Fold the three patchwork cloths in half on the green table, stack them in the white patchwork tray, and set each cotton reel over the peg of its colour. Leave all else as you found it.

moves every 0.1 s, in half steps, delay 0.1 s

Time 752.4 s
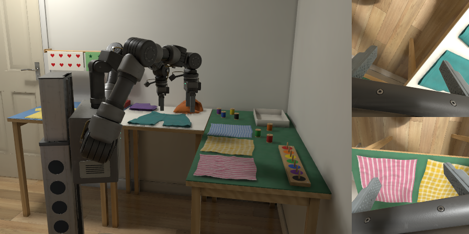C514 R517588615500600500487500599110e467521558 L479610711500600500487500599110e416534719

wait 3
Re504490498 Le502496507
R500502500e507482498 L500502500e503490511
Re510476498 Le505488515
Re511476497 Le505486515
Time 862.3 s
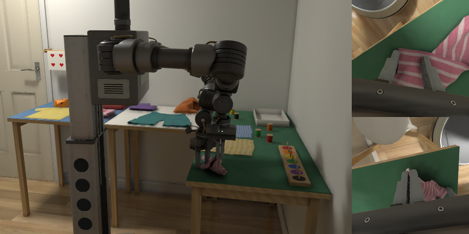C514 R543621545500600500402500517002e539523492 L530645584499600500582501557038e544549637

L500504500
L499506501
L499506501
hold
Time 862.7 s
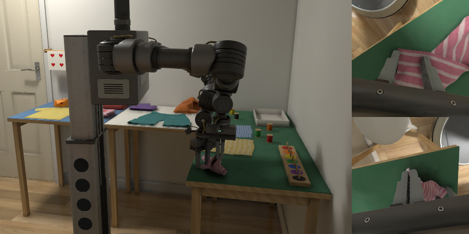C514 R543621545500600500402500517002e539523492 L530646584500600500582500557038e544549637

hold
L499506501500498500495
hold
L500504503499500501490
L500504503
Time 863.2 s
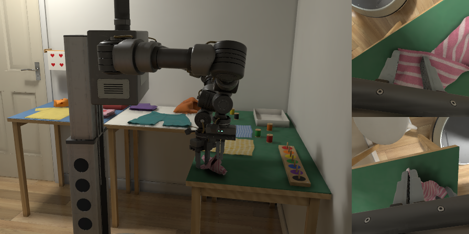C514 R543621545500600500402500517002e539523492 L530646584501600500582499557029e544549637

L503504503500500503496
L503504503
L503504503500500500496
hold
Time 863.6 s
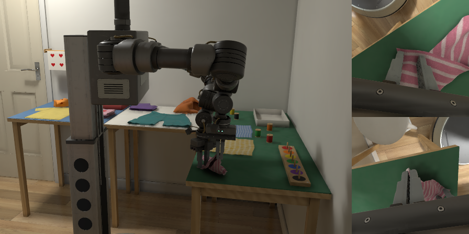C514 R543621545500600500402500517002e539523492 L531646585500600500582500557024e544549637

L502504504499500501495
L504506504
L503504503499500501495
L504504504500500500500
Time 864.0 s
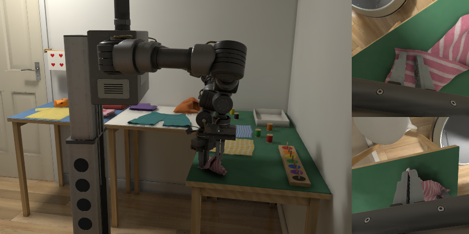C514 R543621545500600500402500517002e539523492 L532646585500600500582500557015e544549638

L502504504500500500494
L506504505501500501495
L504504504
hold
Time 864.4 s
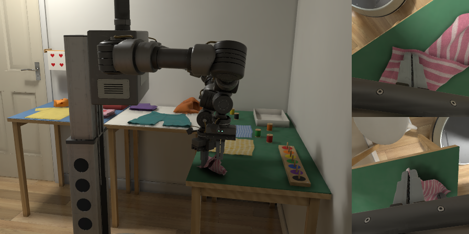C514 R543621545500600500402500517002e539523492 L532646586500600500582500557001e544549639

L503506505
hold
hold
L503504505
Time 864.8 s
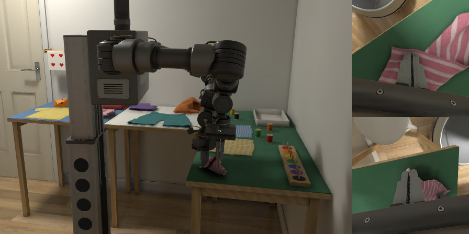C514 R543621545500600500402500517002e539523492 L533646586499600500582501557001e544549639

hold
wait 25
L501496501500502500507
L499490499501504499519
L498480496501506499500
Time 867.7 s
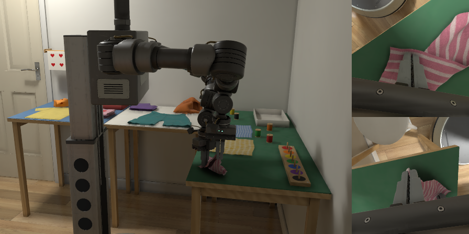C514 R543621545500600500402500517002e539523492 L533645586500600500583500556014e544548639

L495476493501508499524
L497476489500506500500
L495482485500504500518
L496492480
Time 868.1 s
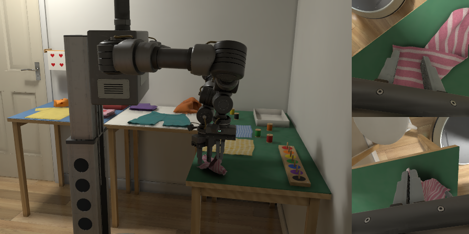C514 R543621545500600500402500517002e539523492 L532641584500600500585500553051e545546637

L498500482
L498512487
L500520494
L499522499
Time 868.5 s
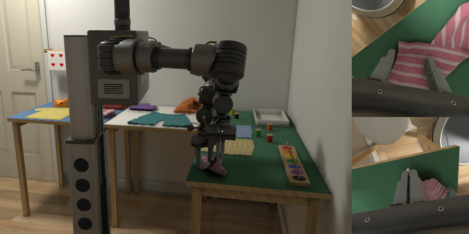C514 R543621545500600500402500517002e539523492 L532643582500600500585500553052e544547634

L500516500
hold
hold
hold
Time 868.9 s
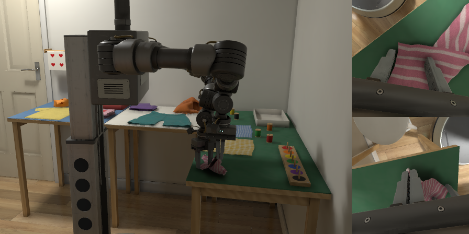C514 R543621545500600500402500517002e539523492 L532645582500600500585500553052e543549634

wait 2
L499502501
L500504500
L500506500
L500506500
